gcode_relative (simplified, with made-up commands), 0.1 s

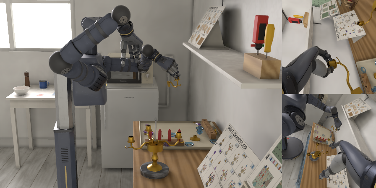R 220 -461 607, 0 0 -100, 50 87 0, 96, tips 15 -12 123, 24 106 124, 6 107 125, -10 40 66, -22 39 60. L 529 -51 451, 69 11 -72, -28 95 -12, 20, tips 15 -29 124, 24 -63 124, 7 -65 125, -10 -43 56, -22 -42 51. Base. Camera 90 -1798 829, 13 96 -26, 99 -13 1

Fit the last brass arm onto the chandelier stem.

T2 G91 G1 X0.0 Y0.0 Z0.0 A0.0 B0.0 C0.0 S4.5
M100 (base) 0.0 0.0 -3.1
